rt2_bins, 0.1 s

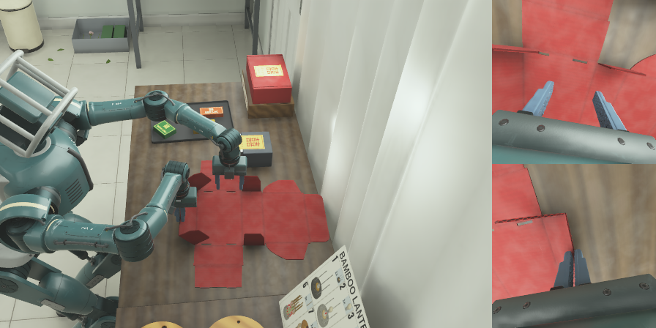R 429 -41 63, -1 -1 -100, -100 1 1, 5. L 593 80 79, 1 0 -100, 100 -6 1, 67. Base. Camera 536 -1081 1341, 7 71 -71, 100 -6 3

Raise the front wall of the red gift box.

0 128 128 128 128 128 128 255 126 126 116 129 128 129 100 128 128 128
